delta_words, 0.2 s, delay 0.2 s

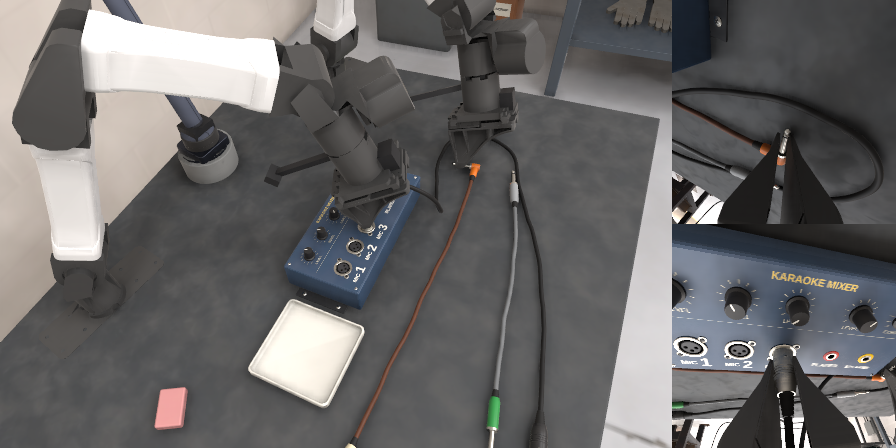R -23 572 469, 37 93 -4, 8 1 100, 18. L 142 624 622, 11 91 -40, 37 33 87, 9. Camera 1439, -9 78 62, 99 11 0

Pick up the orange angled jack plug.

R right 0 tipaway 0 close 5 L down 1 near 2 tipaway 0 close 9
